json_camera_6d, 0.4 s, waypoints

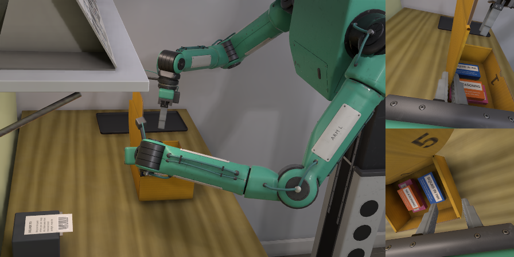R -104 -17 1709, -16 96 21, -4 -22 98, 45. L -155 79 1502, -23 4 97, 97 -1 23, 7. Base. Camera 862, 9 -90 -42
{"right": {"position": [-0.104, -0.017, 1.709], "rotation": [-0.986, -0.149, -0.071, -0.037, -0.217, 0.975], "gripper": 0.045}, "left": {"position": [-0.155, 0.079, 1.502], "rotation": [-0.017, -0.999, 0.041, 0.972, -0.007, 0.234], "gripper": 0.007}, "base": [0.000, 0.000, 0.000]}

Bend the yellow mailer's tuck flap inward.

{"right": {"position": [-0.106, -0.066, 1.716], "rotation": [-0.953, 0.134, 0.273, 0.275, -0.004, 0.962], "gripper": 0.045}, "left": {"position": [-0.155, 0.078, 1.502], "rotation": [-0.017, -0.999, 0.039, 0.971, -0.007, 0.238], "gripper": 0.007}, "base": [0.000, 0.000, 0.000]}
